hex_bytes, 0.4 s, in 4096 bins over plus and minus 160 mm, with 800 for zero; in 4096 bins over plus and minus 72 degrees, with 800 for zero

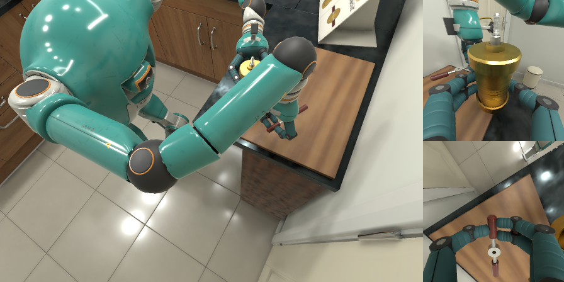R 112 516 288, 1 100 0, -53 0 85, 8, tips 0 -14 129, 12 11 130, -12 11 130. L 57 474 409, -10 26 -96, -99 2 11, 48, tips 0 32 145, 12 -33 146, -12 -33 146. Base. Camera 1407, -10 89 44, 99 11 0

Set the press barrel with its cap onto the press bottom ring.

800800800800800800FFF800800800800800800800800800800800800800800800BD18008008008008008008008008008707F6802
